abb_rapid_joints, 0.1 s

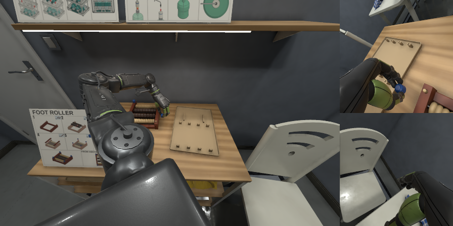R joints 107 50 -72 114 -100 98 -118, 454 -187 382, 0 0 -100, 100 0 0, 96, tips 15 -12 123, 21 106 124, 4 106 125, -13 107 122, -28 104 102. L joints 78 103 -97 79 135 -76 -102, 267 569 108, 1 0 -100, -41 91 0, 14, tips 14 -32 124, 24 -61 126, 6 -61 125, -10 -43 56, -22 -42 51. Torso joints 365. Base. Head 62 42. Camera 60 76 601, 35 65 -67, 88 -47 0
T_ROB_R: MoveAbsJ [107.4,50.0,-71.7,114.2,-100.1,97.8,-118.4], vmax, fine, tool0;
T_ROB_R: g_MoveTo 96.0;
T_ROB_R: Set_thumb [14.9,-12.0,123.1];
T_ROB_R: Set_index [21.1,105.6,124.2];
T_ROB_R: Set_middle [3.9,106.3,125.3];
T_ROB_R: Set_ring [-12.6,106.7,121.6];
T_ROB_R: Set_little [-28.2,104.4,102.2];
T_ROB_L: MoveAbsJ [78.3,102.8,-97.1,79.2,134.7,-75.8,-101.8], vmax, fine, tool0;
T_ROB_L: g_MoveTo 14.0;
T_ROB_L: Set_thumb [14.5,-32.2,124.4];
T_ROB_L: Set_index [24.3,-61.1,125.5];
T_ROB_L: Set_middle [6.4,-61.3,124.7];
T_ROB_L: Set_ring [-10.0,-43.1,55.6];
T_ROB_L: Set_little [-21.8,-41.6,50.9];
Set_torso [365.2];
Set_base [0.0,0.0,0.0];
Set_head [62.0,42.1];

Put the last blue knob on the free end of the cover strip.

T_ROB_R: MoveAbsJ [107.3,50.0,-71.8,114.3,-100.2,97.7,-118.3], vmax, fine, tool0;
T_ROB_L: MoveAbsJ [79.5,106.1,-98.9,80.4,133.3,-81.0,-108.2], vmax, fine, tool0;
T_ROB_L: g_MoveTo 0.1;
T_ROB_L: Set_thumb [15.7,-44.1,120.5];
T_ROB_L: Set_index [22.9,-54.6,123.4];
T_ROB_L: Set_middle [6.2,-56.7,122.7];
T_ROB_L: Set_ring [-10.0,-42.8,55.7];
T_ROB_L: Set_little [-21.4,-41.3,51.3];
Set_torso [366.1];
